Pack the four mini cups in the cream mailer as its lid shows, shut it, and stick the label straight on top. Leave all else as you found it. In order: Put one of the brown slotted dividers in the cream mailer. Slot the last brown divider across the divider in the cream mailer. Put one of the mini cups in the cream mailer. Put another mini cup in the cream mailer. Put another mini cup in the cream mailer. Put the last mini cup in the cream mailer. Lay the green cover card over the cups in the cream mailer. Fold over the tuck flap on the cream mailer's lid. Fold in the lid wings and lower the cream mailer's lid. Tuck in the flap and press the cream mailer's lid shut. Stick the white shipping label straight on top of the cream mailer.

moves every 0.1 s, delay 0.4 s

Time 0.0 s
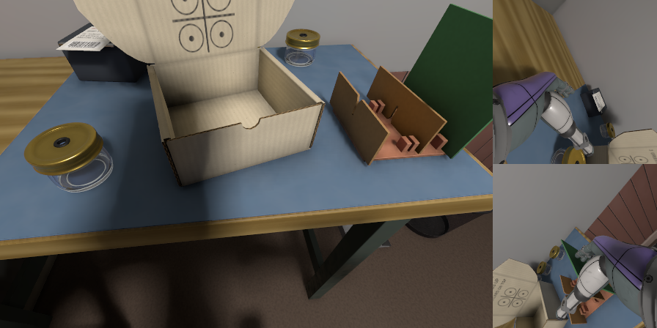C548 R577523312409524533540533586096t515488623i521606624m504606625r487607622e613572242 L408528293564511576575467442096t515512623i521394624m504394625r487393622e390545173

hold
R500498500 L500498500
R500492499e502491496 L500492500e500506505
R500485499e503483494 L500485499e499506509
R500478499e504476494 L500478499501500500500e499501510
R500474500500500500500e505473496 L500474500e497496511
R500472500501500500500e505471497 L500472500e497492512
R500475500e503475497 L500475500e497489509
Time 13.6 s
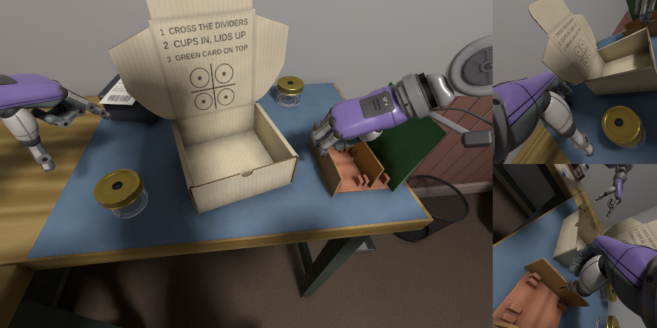C548 R543576329489592537401493488016t515532624i523562625m506562625r490541566e620540263 L431561319504598521450521416071t515512623i516395624m506457575r490460566e376539229

R503520499
R502518499
R501512499
hold
R500501500
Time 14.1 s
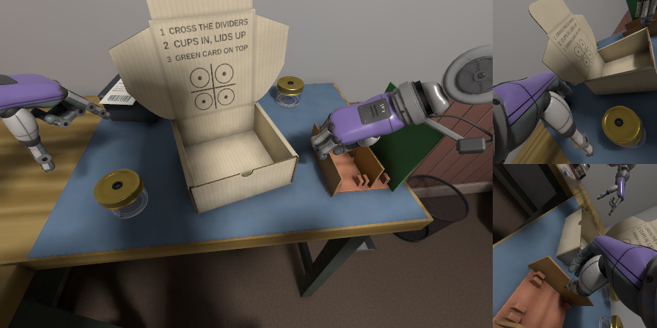C548 R543580329489592536401493488016t515532624i523562625m506562625r490541566e620541262 L431561319504598521450521416071t515512623i516395624m506457575r490460566e376539229

Rt500502500i500498500m500497500
Rt500504500i500496500m500495500
Ri500496500m500495500
Rt500504500i500496500m500495500
Rt500503500i500496500m500495500
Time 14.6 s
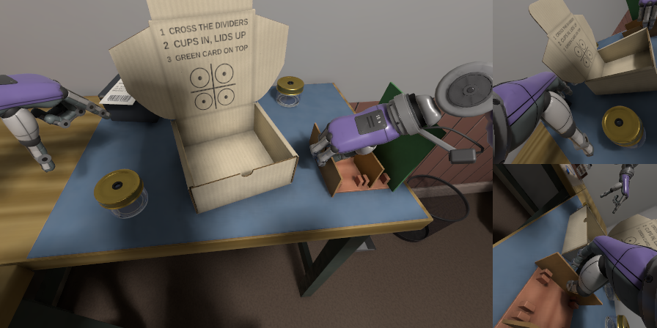C548 R544584329489592536401493488016t515532624i523562625m506562625r490541566e620542262 L431561319504598521450521416071t515512623i516395624m506457575r490460566e376539229

Rt500503500i500496500m500495500
Rt500504500i500495500m500496500
Rt500499500i500495500m500499500
Rt500504498i500499499m500497498
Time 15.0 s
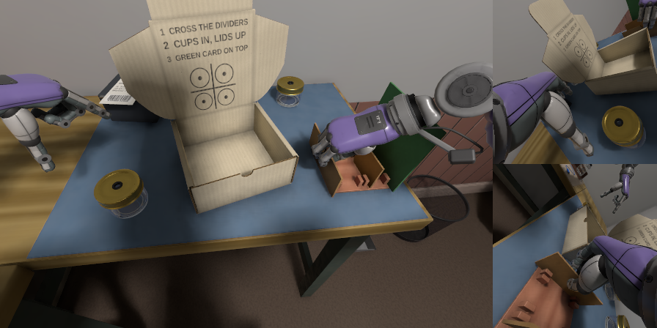C548 R544584329489593536401493488005t515536624i523557625m506555625r490541566e620542262 L431561319504598521450521416071t515512623i516395624m506457575r490460566e376539229

Rt501513495i499497497m499494496r500500498
Rt502520492i498494496m499491495r500500497
Rt502519493i498493497r500500497
Rr500500497
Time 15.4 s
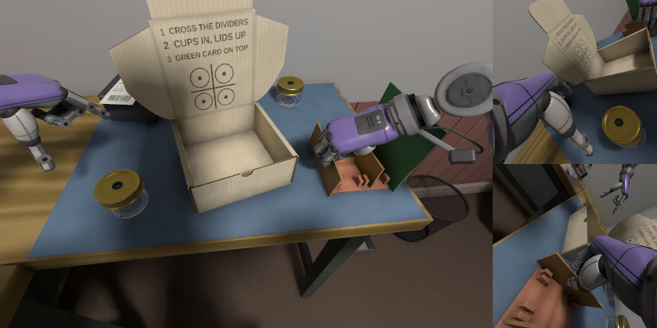C548 R544584329489592536401493488001t515537625i524553626m506553626r490541566e620542262 L431561319504598521450521416071t515512623i516395624m506457575r490460566e376539229

Ri498492497r500500497
Rr500500497
Rr500501497
hold
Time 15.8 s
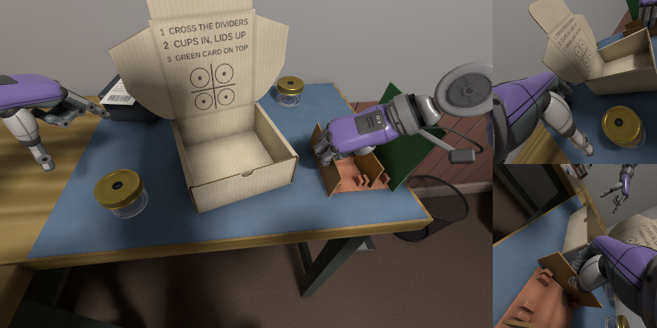C548 R544584329489592536401493488000t515539623i523553625m506552625r490541562e620542262 L431561319504598521450521416071t515512623i516395624m506457575r490460566e376539229

Rr500501498
hold
Rr500501498
Re501495500
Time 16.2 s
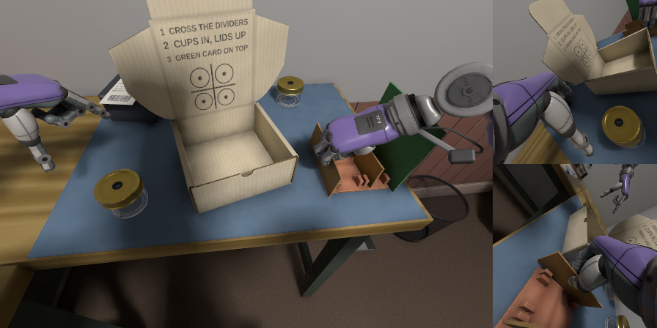C548 R544584329489592536401493488000t515539624i523553625m506552625r490542557e620542262 L431561319504598521450521416071t515512623i516395624m506457575r490460566e376539229

Re502490500
Re501487502
hold
Re501489501
hold
Re501489500
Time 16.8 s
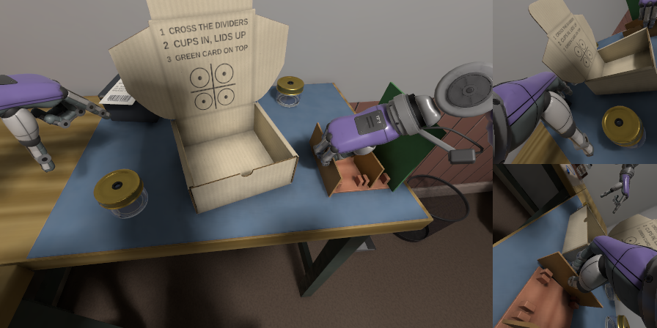C548 R544584329489592536401493488000t515539624i523553625m506552625r490543556e620540262 L431561319504598521450521416071t515512623i516395624m506457575r490460566e376539229

hold
Re501490500
hold
hold
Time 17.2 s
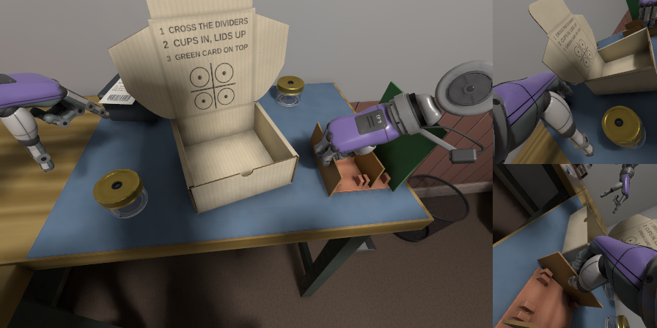C548 R544584329489592536401493488000t515539624i523553625m506552625r490543556e621535262 L431561319504598521450521416071t515512623i516395624m506457575r490460566e376538229

hold
hold
R500488500
R500476500
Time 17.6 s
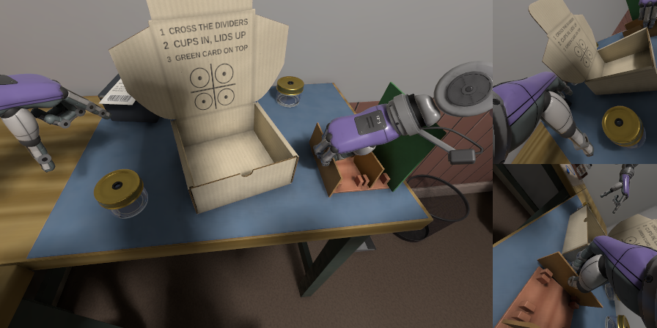C548 R544584329489592537401493488000t515539624i523553625m506552625r490543556e621533262 L431561319504598521450521416071t515512623i516395624m506457575r490460566e376539229

R500466500500499500500
R501463500500497500500
R501458501500495500500
R498457501500495500500
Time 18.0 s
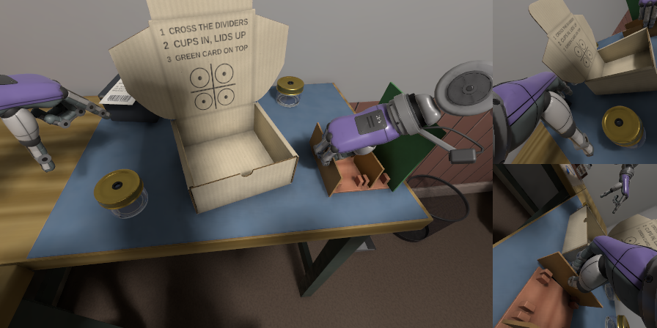C548 R544581329489592536401493488000t515539624i523553625m506552625r490543556e621532262 L431561319504598521450521416071t515512623i516395624m506457575r490460566e376539229

R490463501500495500500e493490515
R480473501500494500500t500517493m500490495e491490518
R466485502499494500500
R455495504500494500500
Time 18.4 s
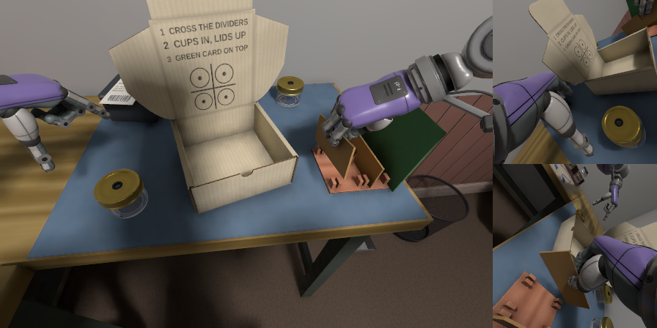C548 R544565329487592536402493483000t516540624i523553625m506552625r490543556e620529264 L431561319504598521450521416071t515512623i516395624m506457575r490460566e376539229

R448502504500494500500
R448501503500495501500e474496534
R449501503500495501500e471495533
R450501503500495500500i499493497e467495533
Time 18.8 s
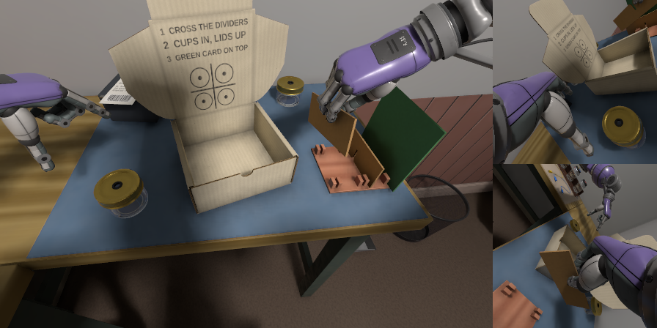C548 R533556330484593534403493476000t516539624i523553625m508552625r490543556e614526275 L431561319504598521450521416071t515512623i516395624m506457575r490460566e376539230

R450502503500494500500e466497531
R455505503501495501500e469499525
R467510502501496501500
R479517501
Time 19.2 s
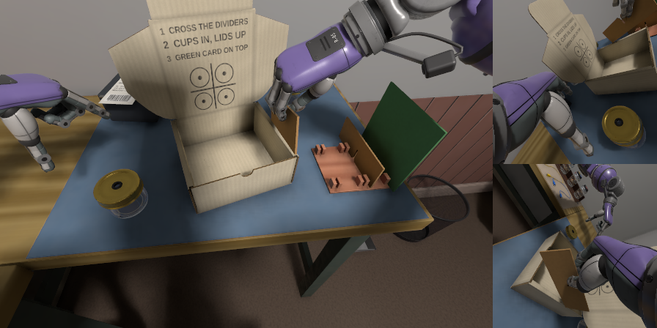C548 R512556331482593533406493468000t516539624i523554625m508552625r490543556e602524289 L431561319504598521450521416071t515512623i516395624m506457575r490460566e376539230

R491525500500499500500
R497527500
R500530500
R501529500
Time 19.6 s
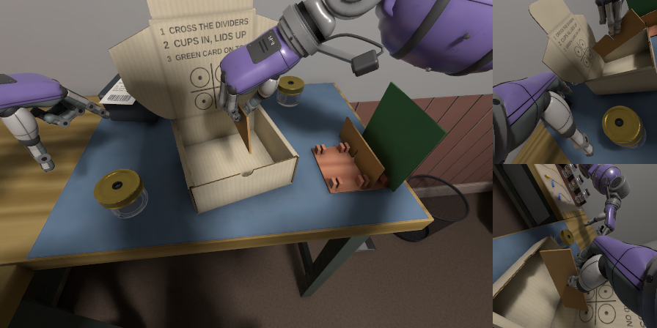C548 R497558332479592532408493462000t516540624i523554625m508552625r490543556e593524296 L431561319504598521450521416071t515512623i516395624m506457575r490460566e376539229

R501531500e503511498
R500528500
R500519500
hold
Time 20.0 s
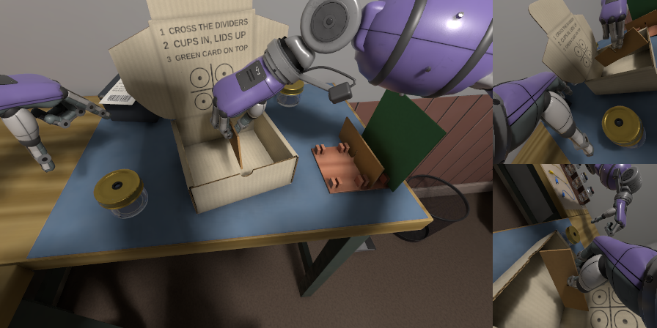C548 R494571332479593532408493461000t516540624i523554625m508552625r490543556e591531297 L431561319504598521450521416071t515512623i516395624m506457575r490460566e376539229

hold
hold
R501504499505495502500
R501508499509491504500t499517493i499493498m497490494
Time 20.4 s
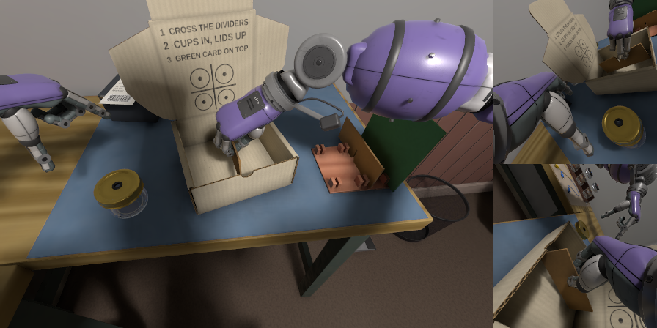C548 R494580332479592532408493461000t516540624i523554625m508551625r490543556e591534297 L431561319504598521450521416071t515512623i516395624m506457575r490460566e376539229

R502511499511489505500
R501509500510490505500
R500508500506494503500
R499507500t499512496i499495498m500493497
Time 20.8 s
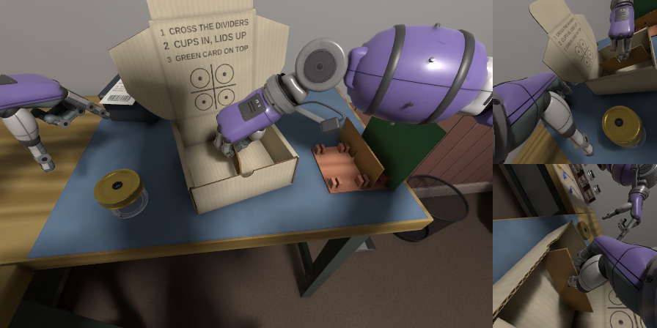C548 R494581332475590536411493455000t516540623i524554625m507551625r490543556e593536296 L431561319504598521450521416071t515512623i516395624m506457575r490460566e376539230

Rt500504499i499498499m500498499
R500502499t500499500i500501500m500501500
Ri500502500
Rt500499500i500502500m500502500
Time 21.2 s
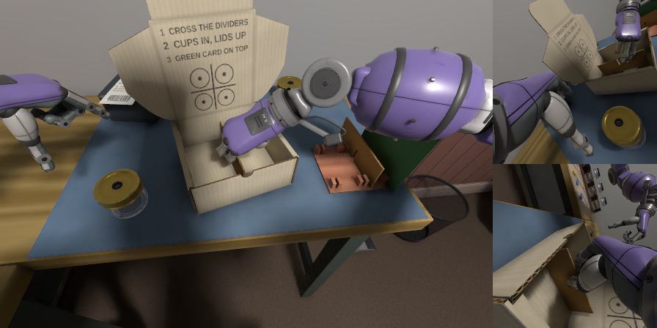C548 R494584332467584542416494447000t516539624i524554625m506551625r490543556e594540294 L431561319504598521450521416071t515512623i516395624m506457575r490460566e376539229

Rt500499500
hold
hold
Ri500501500m500503500r500499504
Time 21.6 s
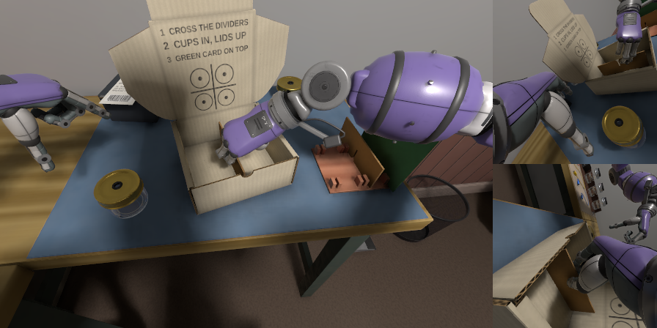C548 R494585332467585542416494447003t516537624i524556625m506553625r490543556e594540294 L431561319504598521450521416071t515512623i516395624m506457575r490460566e376539229

Rr500499505
Rt500498500i500503500m500505500r500499505
Rt500495500i500504500m500505500r500499505
Rr500499505
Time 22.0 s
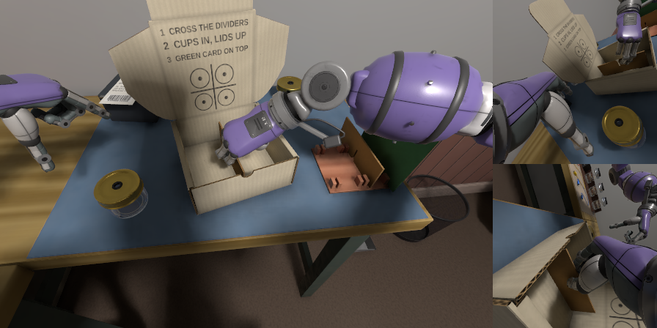C548 R494585332467585542416494447004t516537624i524557625m506554625r490543556e594540294 L431561319504598521450521416071t515512623i516395624m506457575r490460566e376539229

Ri500502500
Rm500501500
hold
hold
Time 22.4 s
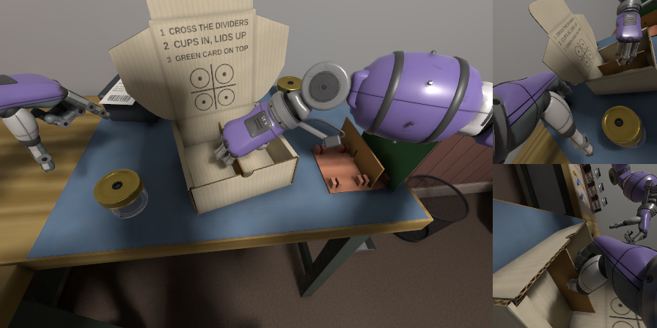C548 R494585332467585542416494447013t515533624i524561625m506561625r490541564e594540294 L431561319504598521450521416071t515512623i516395624m506457575r490460566e376539229

R500488500
R500477500
R500467501498502498500e499481503
R502466501495504496500i500501500e496477505
R510469503493506495500e501478501
R522479504492507494500
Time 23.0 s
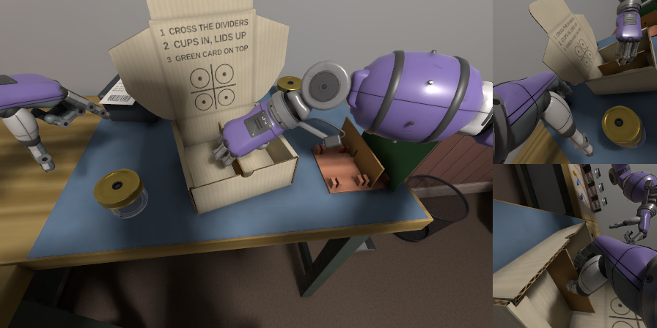C548 R494583332467585542416494447015t516532624i524562625m506562625r490541566e594539294 L431561319504598521450521416071t515512623i516395624m506457575r490460566e376539229

R537487506491508494500
R546494506491508494500
R551498508491508494500
R552499508491508493500e519495483
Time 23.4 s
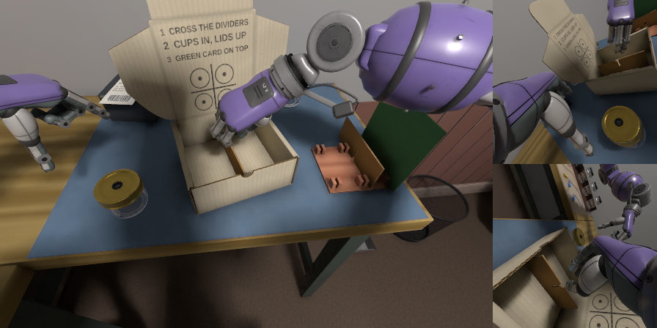C548 R496570332473588538413494451015t516532624i524562625m506562625r490541566e594531295 L431561319504598521450521416071t515512623i516395624m506457575r490460566e376539229

R552500508491508493500e516493484
R553500508491508493500
R552499508491508493500
R552501508490508493500
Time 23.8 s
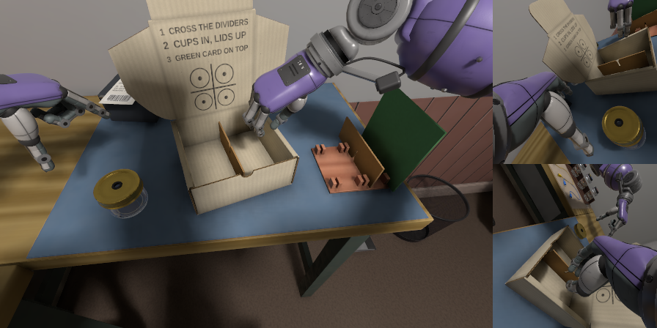C548 R513567334484594530408497462015t516532624i524562625m506562625r490541566e601529290 L431561319504598521450521416071t515512623i516395624m506457575r490460566e376539229

R551500508491508493500
R552500508491508493500
R548502507492507494500e505496494
R541507506493506494500e503496496
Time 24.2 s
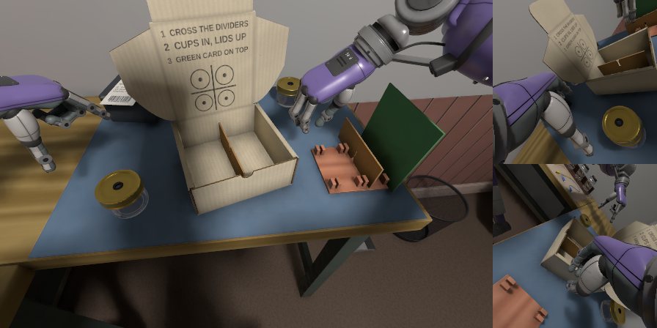C548 R538567337497599517403502474015t516532624i524562625m506562625r490541566e608528283 L431562319504598521450521416071t515512623i516395624m506457575r490460566e376539229

R526516504495504496500
R512522502
R504518501
R501507500
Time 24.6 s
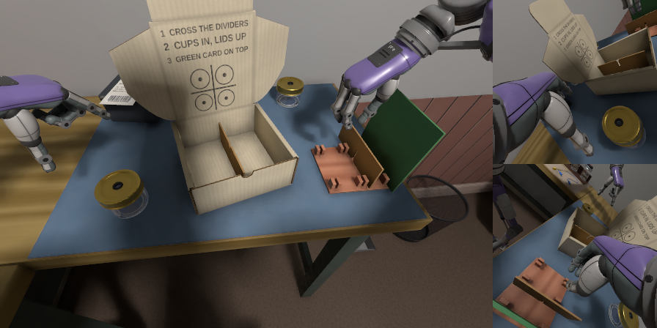C548 R559568340506600504402507484015t516532624i524562625m506562625r490541566e610526280 L431561319504598521450521416071t515512623i516395624m506457575r490460566e376539229

hold
hold
R500507501500500499500
R501514501501500498500
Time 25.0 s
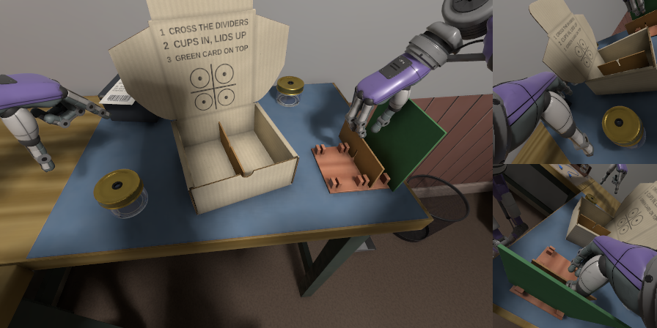C548 R564574340509600501401509486015t516532624i524562625m506562625r490541566e610528280 L431561319504598521450521416071t515512623i516395624m506457575r490460566e376539229

R501519500501500497500
R501517500t499501500i500497500m500497500
R499511500500500499500t499503500i500495500m500495500
R498504500500500499500i500495500m500495500
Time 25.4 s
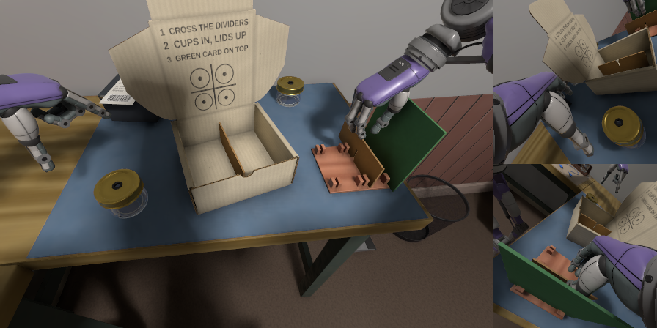C548 R564576341510600501402510486015t516532624i524562625m506562625r490541566e610529280 L431561319504598521450521416071t515512623i516395624m506457575r490460566e376539229

R497501499t500503501i500495500m500495500
R497500499t500503501i500495500m500495500
Rt500504500i500494500m500495500
R499500500t500506500m500496500
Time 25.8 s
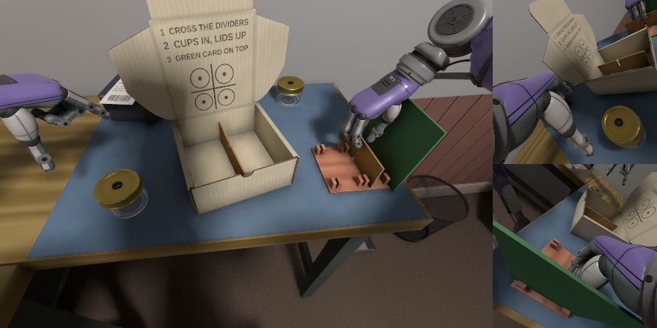C548 R564582341512599502402512486010t515534624i524559625m506558625r490541566e610530280 L431561319504598521450521416071t515512623i516395624m506457575r490460566e376539229

Rt500503499i499499499m500499499
Rt502515494i498494497m499494496r500500499
R500498500t503526488i497488494m499489493r500500497
R500488500t504532484i496484493m499485491
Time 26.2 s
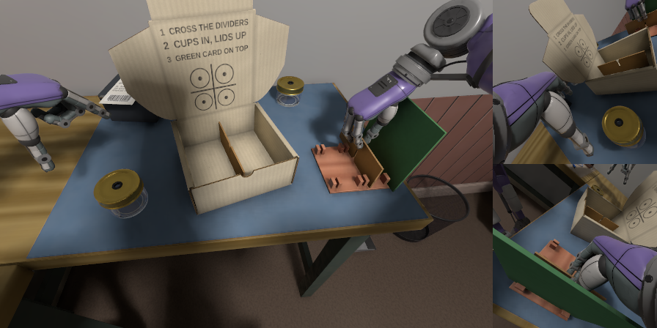C548 R563582340513599502402513486002t515536625i524554626m506553626r490541566e610530280 L431561319504598521450521416071t515512623i516395624m506457575r490460566e376539229

R500475500500501500500r500500497
R500466500501507501500m499484491r500500497
R500462500501513502500e506487492
R501460500501517503500r500500497e507486490
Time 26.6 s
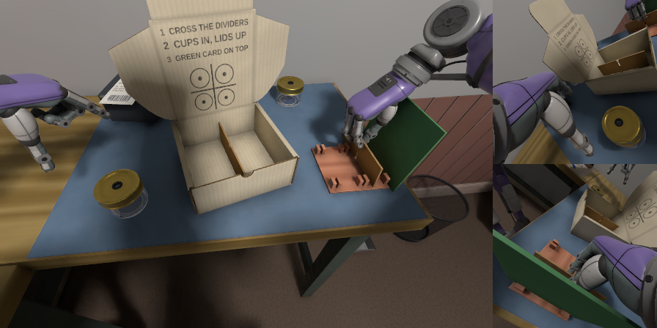C548 R563581340513599502402513486000t515540624i525552625m507552625r490541564e610530280 L431561319504598521450521416071t515512623i516395624m506457575r490460566e376539229

R499459500501519503500
R492464500502520503500i495485492r500501497
R483475499502519503500
R469485499502520503500
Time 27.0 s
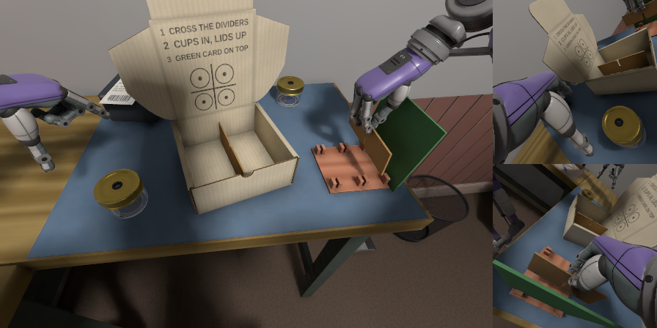C548 R563567340511599501401511498000t514539624i525552625m505552625r490541560e612525277 L431561319504598521450521416071t515512623i516395624m506457575r490460566e376539229

R458496498501520503500i495485493r500501499
R452501498501520503500
R451502497502520503500e493493509
R451502497502520503500e489491513
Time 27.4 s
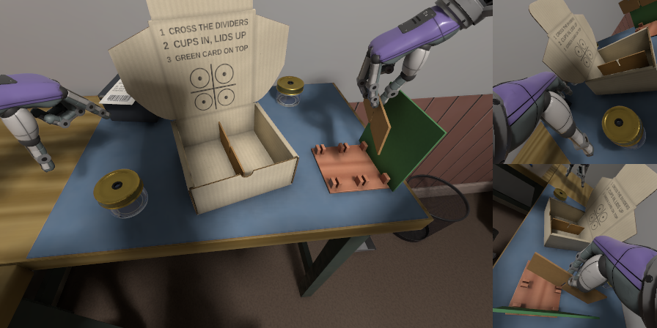C548 R559554340508600501404507526000t514539624i524552625m505552625r490542557e614522275 L431561319504598521450521416071t515512623i516395624m506457575r490460566e376539229

R451501497502520504500e486490516
R451502497501520504500
R451501497502520504500
R451502497502520503500
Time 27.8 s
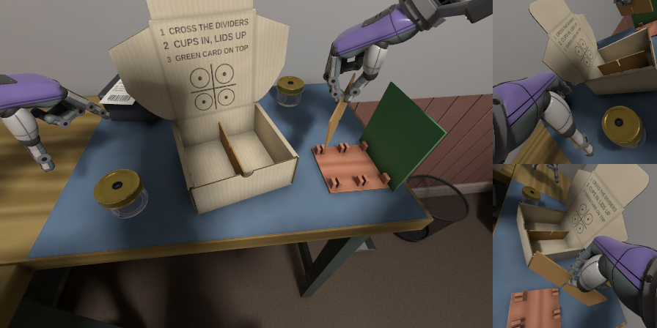C548 R539555339505600502415503552000t514540624i522553625m505552625r490542556e610520279 L431561319504598521450521416071t515512623i516395624m506457575r490460566e376539229

R452502497502520503500
R451502497502520503500e460487528
R451502497502520504500e455487527
R456504497501518503500e457489523
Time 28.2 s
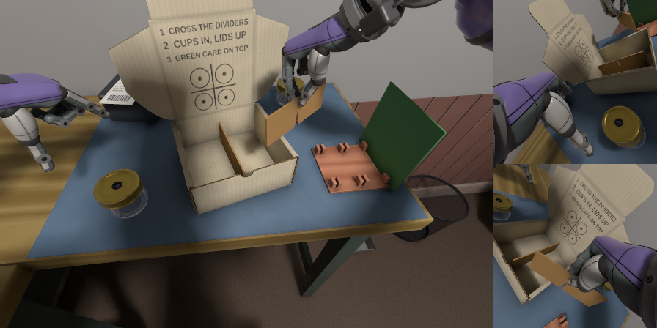C548 R519555338501600504432498573000t514540624i522553625m505552625r490542556e601516288 L431561319504598521450521416071t515512623i516395624m506457575r490460566e376539230

R465508498501515503500
R480515499501509502500
R492519499
R499515500
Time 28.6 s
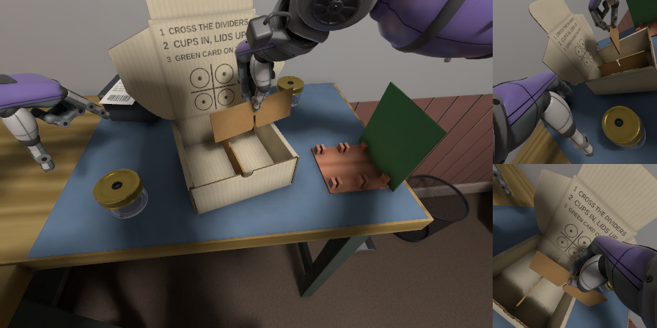C548 R499556337498600506455494589000t514540624i522553625m505552625r490542556e584511299 L431561319504598521450521416071t515512623i516395624m506457575r490460566e376539230

Rt504530485i497483492m500485491r500501499
hold
hold
R501503499i494486494
